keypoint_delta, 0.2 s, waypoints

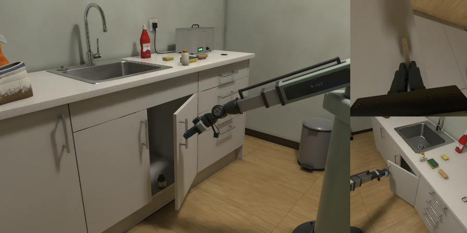R 49 615 1398, -75 64 16, -21 0 -98, 12. Camera 1051, -1 34 94, 100 2 0

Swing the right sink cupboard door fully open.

R551500504493502469502502491
